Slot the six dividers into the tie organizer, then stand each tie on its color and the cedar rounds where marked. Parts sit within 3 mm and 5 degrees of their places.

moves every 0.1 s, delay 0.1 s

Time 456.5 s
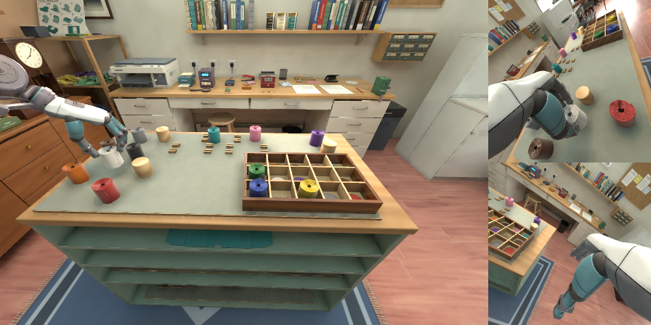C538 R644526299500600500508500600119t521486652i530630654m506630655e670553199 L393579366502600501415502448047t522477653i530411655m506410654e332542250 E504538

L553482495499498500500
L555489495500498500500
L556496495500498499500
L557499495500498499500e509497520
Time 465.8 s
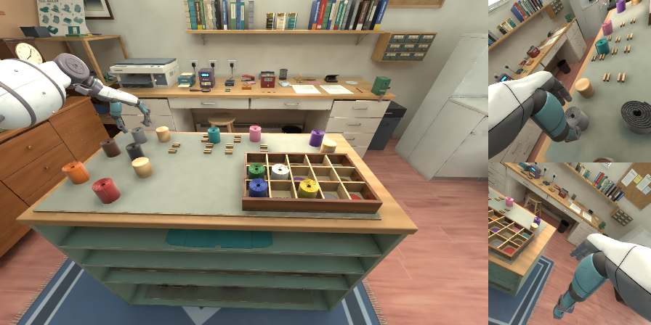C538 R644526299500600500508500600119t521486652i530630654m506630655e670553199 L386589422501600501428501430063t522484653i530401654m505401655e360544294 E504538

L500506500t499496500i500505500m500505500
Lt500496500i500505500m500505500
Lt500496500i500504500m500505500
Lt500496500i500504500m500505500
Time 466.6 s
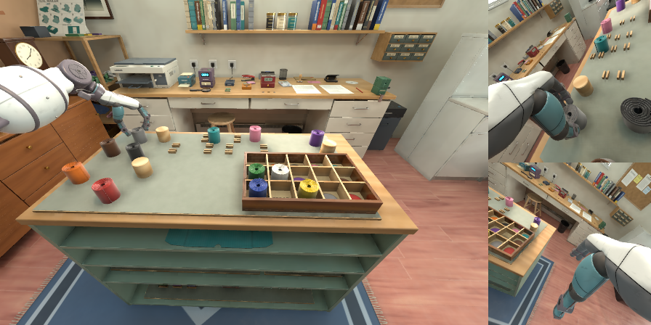C538 R644526299500600500508500600119t521486652i530630654m506630655e670552199 L386592422502600501428502431049t521480653i530410654m505411655e361546294 E504538

Li500504499
Lt501490499i500506499m501505499
L500499500i500507499
L501491500
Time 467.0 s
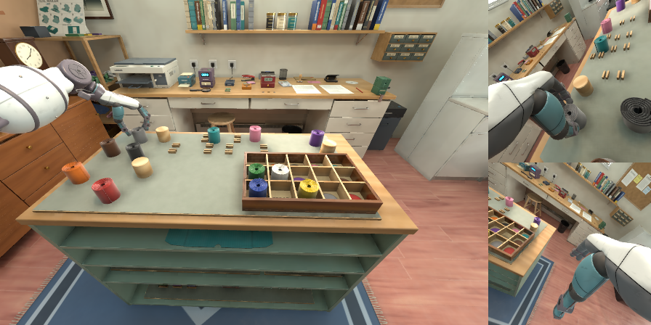C538 R644526299500600500508500600119t521486652i530630654m506630655e670552199 L386592422502600501428502431047t522477653i530410655m506409655e361546294 E504538

L502479499m500505499e499487499
L508464496
L516455492500501500500
L533457484
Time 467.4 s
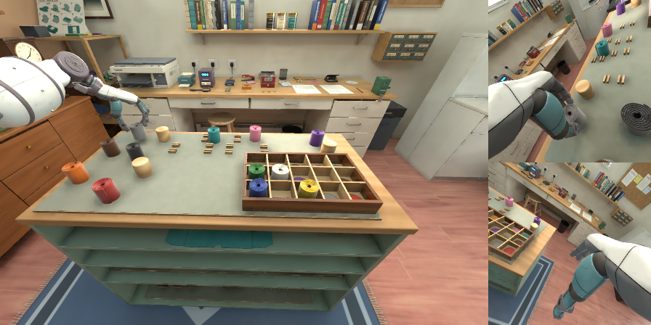C538 R644526299500600500508500600119t521486652i530630654m506630655e670552199 L387584421502600501428502430047t522477653i530410655m506410655e360542294 E504538

L547467477500502500500
L557481472500502500500e487493486
L561492471500502500500e490496489
L563499470499502500500e493497492
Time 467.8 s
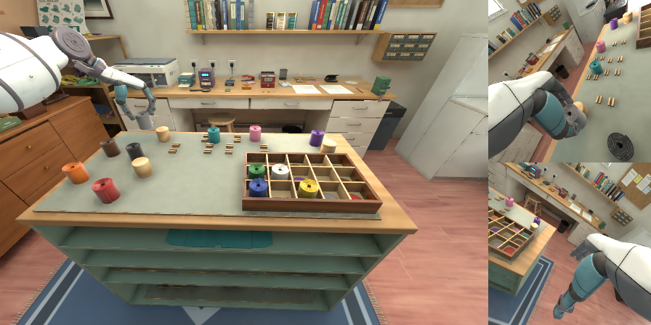C538 R644526299500600500508500600119t521486652i530630654m506630655e670552199 L404570413501600501427502432046t522477653i530411655m506410655e356538290 E504538

L564500470499502499500e496499495
L563501470499502499500e498499497
L564500469500503499500e501498501
L564501469e505498506
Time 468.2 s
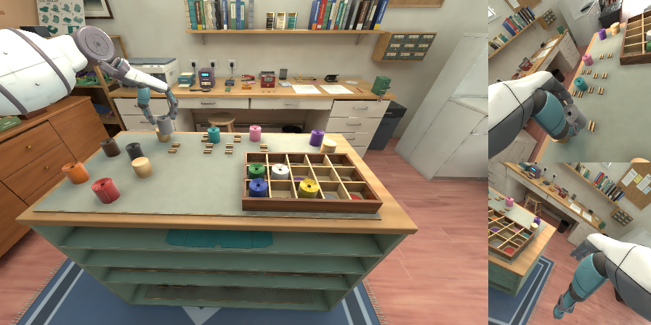C538 R644526299500600500508500600119t521486652i530630654m506630655e670552199 L429570400501600501425501434046t522477653i530411655m506410655e354536287 E504538

L563500469499502499500e508498509
L563499470499502499500e509496509
L563500470500502499500e513495513
L564500470500502499500e516495516
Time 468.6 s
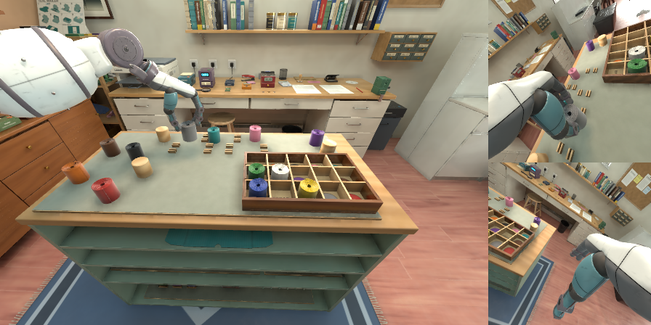C538 R644526299500600500508500600119t521486652i530630654m506630655e670552199 L455570388501600501423501436046t522477653i530411655m506410655e357535290 E504538

L563501469499502499500e518496518
L563500470500503499500e520495519
L563500470e525496522
L563499470500502500500e528493523
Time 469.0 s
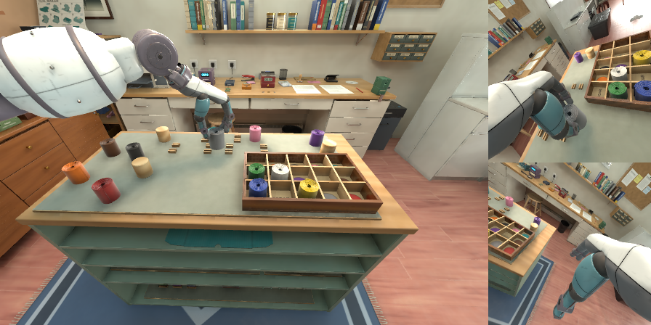C538 R644526299500600500508500600119t521486652i530630654m506630655e670552199 L481570375502600501421502438046t522477653i530411655m506410655e364533297 E504538

L563499469499502500500e531492524
L563499469500502500500e533493524
L563501469500502499500e538495525
L563500470500502499500e542494525
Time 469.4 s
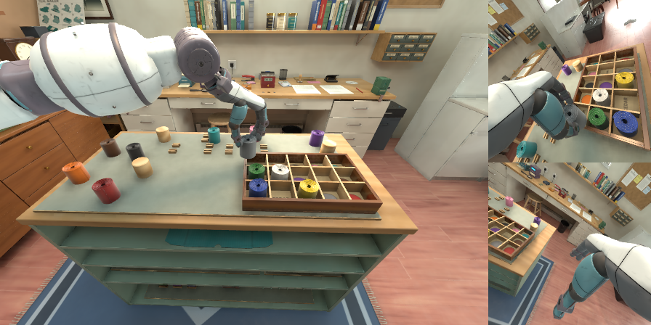C538 R644526299500600500508500600119t521486652i530630654m506630655e670552199 L506570363501600501420501440046t522477653i530411655m506410655e377530308 E504538

L563500469500502499500e545492524
L563499469500502500500e548490523
L563500469500502500500e552492522
L562501470500502500500e554494520
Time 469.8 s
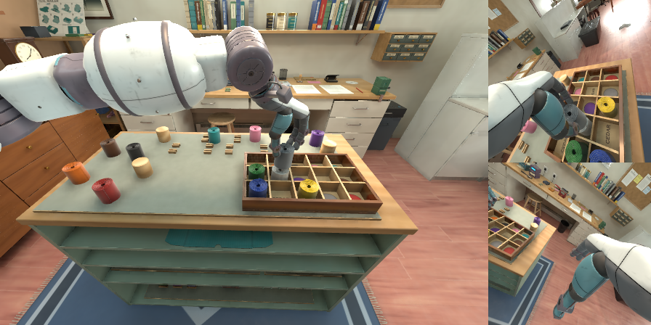C538 R644526299500600500508500600119t521486652i530630654m506630655e670552199 L532570350502600500418502442046t522477653i530411655m506410655e395527317 E504538

L560503471500502499500e554496517
L553508474500502499500e547497513
L543512479
L526515486
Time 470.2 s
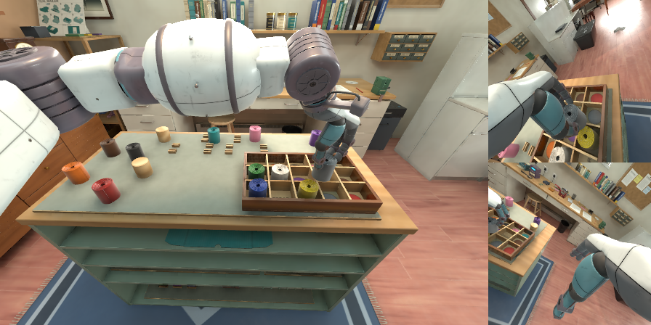C538 R644526299500600500508500600119t521486652i530630654m506630655e670552199 L556572338501600500417501444046t522477653i530411655m506410655e417524325 E504538

L513517493500501499500
L503511498
L500504500
hold
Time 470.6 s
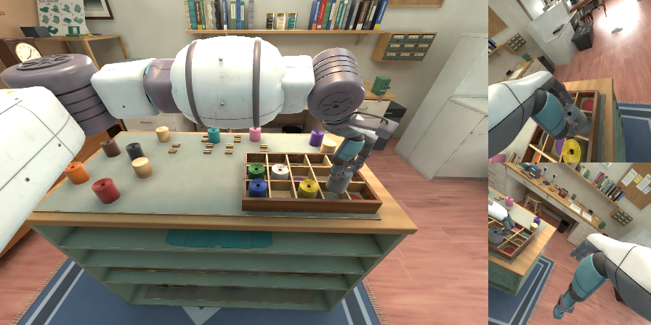C538 R644526299500600500508500600119t521486652i530630654m506630655e670553199 L563578334502600500416502445046t522477653i530411655m506410655e424527326 E504538

hold
hold
L500500500
hold
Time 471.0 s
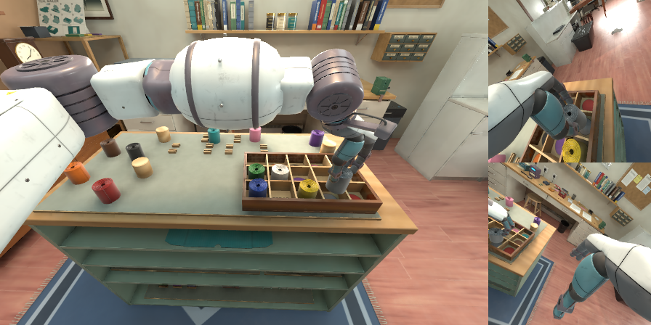C538 R644526299500600500508500600119t521486652i530630654m506630655e670553199 L563578334502600500416502445046t522477653i530411655m506410655e424528326 E504538

hold
L499508499t500491499i499505499m500503500
L498517499501500500500t500492499i499504499
L498526500t500493499e498513501
L499528500i500504499e499513501
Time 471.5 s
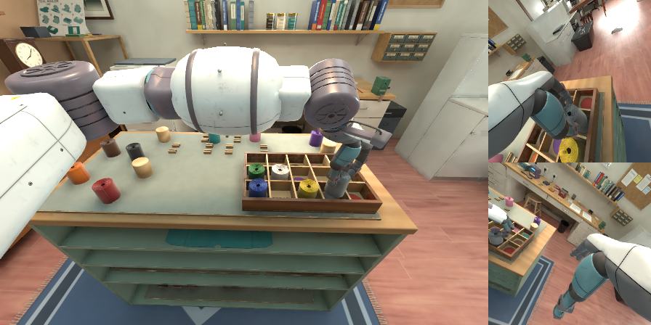C538 R644526299500600500508500600119t521486652i530630654m506630655e670553199 L563582334502600501416503446047t522477653i530410655m505410655e423530327 E504538

L500524500t500494499i500503499m501503499e500512501
L500516500e500508500
L500508500m500502499
hold
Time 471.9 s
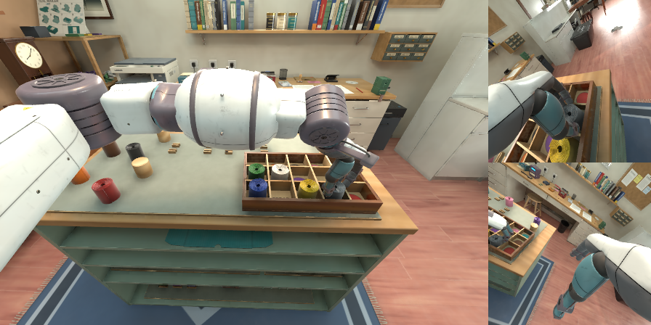C538 R644526300500600500508500600119t521486652i530630654m506630655e670553199 L563591334502600501416503446047t522478653i530410654m506410655e423535327 E504538

hold
Lt500495500
hold
hold
Lt500496500i500502500
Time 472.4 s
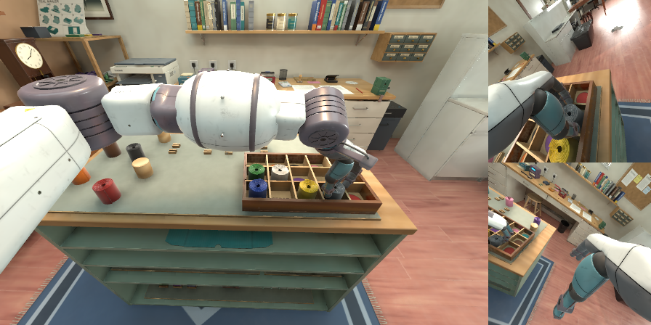C538 R644526300500600500508500600119t521486652i530630654m506630655e670553199 L563591334502600501416503445047t522478653i530410654m505410655e423535327 E504538

Lt500499500i500501500m500501500
Lt500501500i500499500m500499500
hold
Lt500501500i500499500m500499500
Lt500501500i500499500m500499500
Lt500503500i500497500m500497500
L500497500t500506500i500493500m500491500
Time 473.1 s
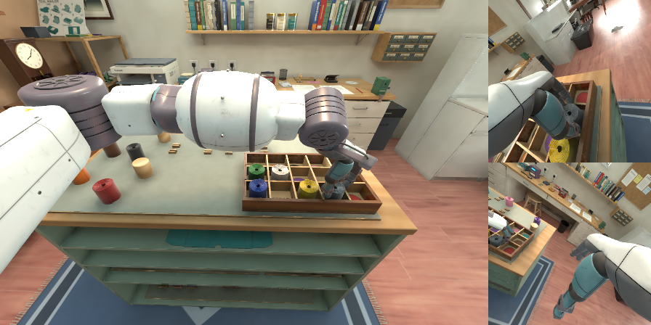C538 R644526300500600500508500600119t521486652i530630654m506630655e670553199 L563591334502600501416503445051t522480654i530408654m505408655e423535327 E504538

L500490501t500507500i500491500m500490500
L501482504
L504480520500499500500t499502500
L507481537500498500500e508490501
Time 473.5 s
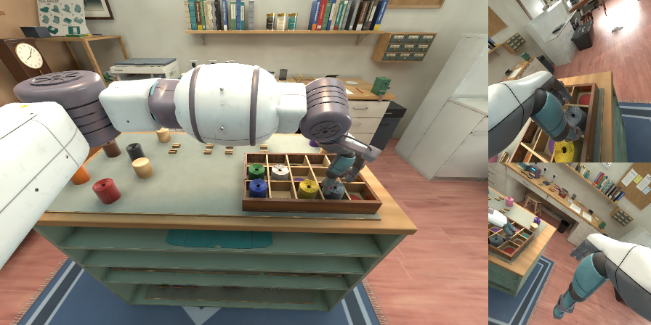C538 R644526300500600500508500600119t521486652i530630654m506630655e670553199 L563586336502600501416503445067t522486654i530399654m505398655e423533327 E504538

L509487551500497500500e513494502
L511493557500496500500e518499503
L511497560500496500500e521502503
L511499560501496500500e523504503
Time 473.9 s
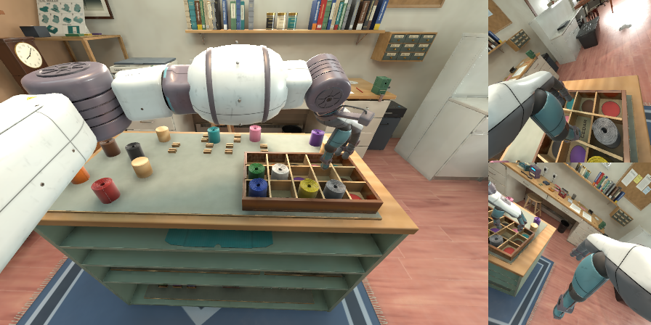C538 R644525299500600500508500600119t521486652i530630654m506630655e670552199 L567581356502600500419502442068t521486654i530399654m505398655e428530327 E504538

L511499560501496500500e524503502
L511500560501496500500e527506502
L511500561501496500500e530505501
L511502560501496500500e533506500
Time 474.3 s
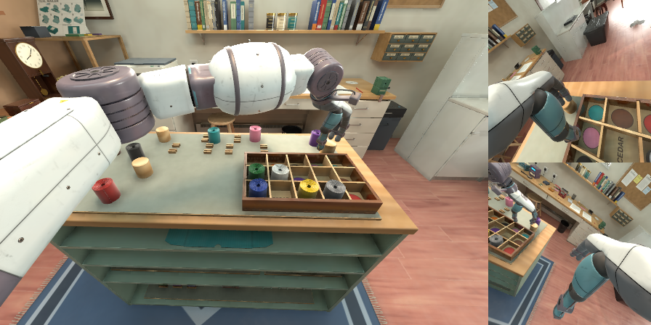C538 R644526299500600500508500600119t521486652i530630654m506630655e670552199 L571580381501600500422501438068t521486654i530399654m505398655e439532329 E504538

L511502560502496500500e540505500
L511503559502496500500e544507498
L510505553502497500500e543507496
L509508544501497499500e540507495
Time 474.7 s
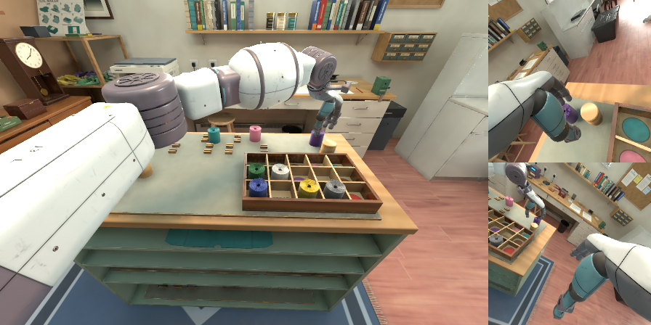C538 R644526299500600500508500600119t521486652i530630654m506630655e670552199 L576581404501600500425501434068t521486654i530399654m505398655e455534328 E504538

L505512530
L503513516502498500500
L501509506
hold
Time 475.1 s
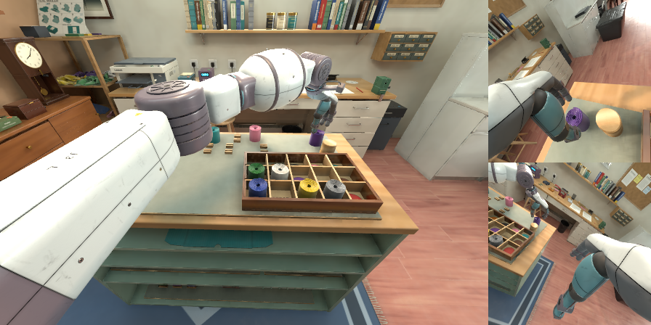C538 R644525299500600500508500600119t521486652i530630654m506630655e670552199 L578585415501600501427501432068t521486654i530399654m505398655e468537327 E504538

hold
hold
hold
L500508500t500496500i499504501m501504500
L501516500t500494500i499505501m501505500
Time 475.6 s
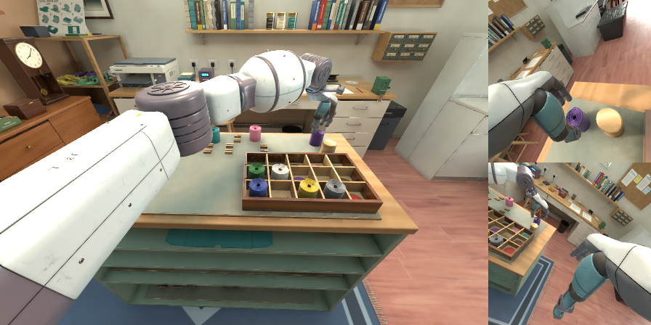C538 R644525299500600500508500600119t521486652i530630654m506630655e670552199 L578586415501600502427502432068t521486654i530399654m505398655e468537327 E504538

L501518500i500505500m500505500
L500513500t500496500i500505500m500505500
L500507500t500496500i500506500m500505500
Lt500496500i500505500m500505500
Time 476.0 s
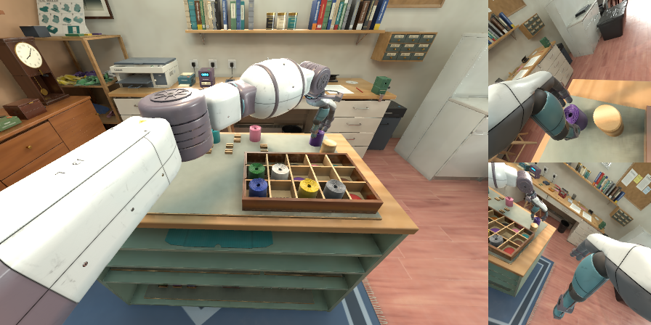C538 R644525299500600500508500600119t521486652i530630654m506630655e670552199 L578591415501600502427502432056t521481654i530405655m506404655e468541327 E504538

Lt500496500i500506500m500505500
Lt500501500i500501500m500506500
Lm500506500
Lt500496499i500503499m500500499
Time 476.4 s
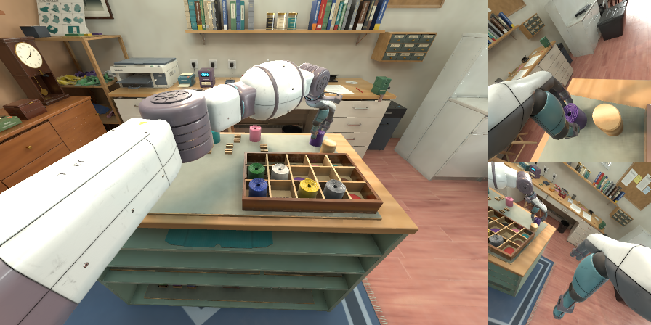C538 R644525299500600500508500600119t521486652i530630654m506630655e670552199 L578592415501600502427502432050t521479654i530409655m506410655e468541327 E504538

Lt501490499i500506499m500500499
Lt501487498i500507499m500501499
Li500507499
L500498500
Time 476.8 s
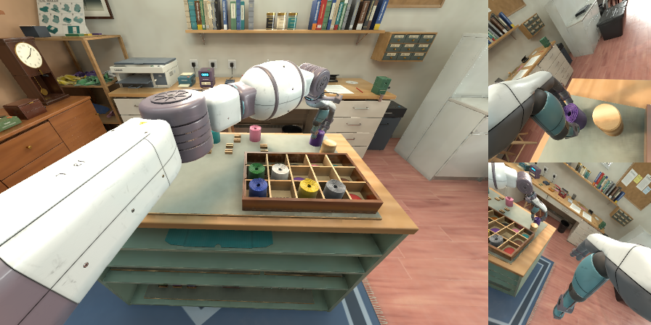C538 R644525299500600500508500600119t521486652i530630654m506630655e670552199 L578592415501600502427502432048t521478653i530410655m506410654e468541327 E504538

L499492500i500508499m500503499
L499483499
L496472492e488483501
L492464483e478478503
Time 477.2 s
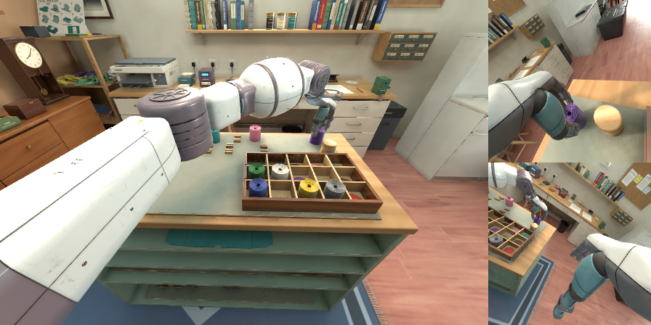C538 R644525299500600500508500600119t521486652i530630654m506630655e670552199 L578589415501600502427502432047t522478653i530410655m506410654e468540327 E504538

L485464471e462476504
L480471461e453480504
L476482454499501500500e446486502
L474490451e447490500
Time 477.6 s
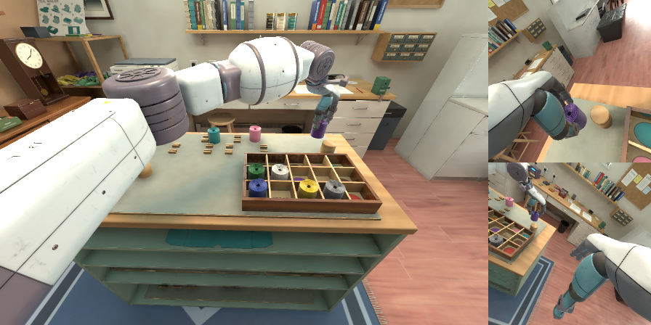C538 R644526299500600500508500600119t521486652i530630654m506630655e670553199 L573576405501600503427503432047t522478653i530410655m506410654e454531328 E504538

L474496449e450493498
L474498448e453494496
L475501448e458495495
L475501449e461495494
